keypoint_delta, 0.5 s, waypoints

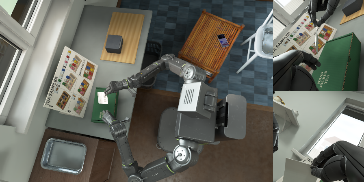R -295 1067 322, -82 49 -28, -47 -87 -16, 0, tips 14 37 104, 21 45 105, 7 45 105, -9 36 47, -18 35 43. L -280 1127 185, -17 98 11, 67 19 -72, 66, tips 13 0 105, 20 -78 105, 5 -78 105, -8 -33 56, -18 -33 49. Base. Camera 2095, -10 95 30, 99 10 0

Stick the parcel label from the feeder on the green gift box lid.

R500501500499500503499500503t504517493i497492497m497487493r501499501l500500500 L500500501500500499500500499t500501500i500500500m500500500r500500500l500500499 B500500500
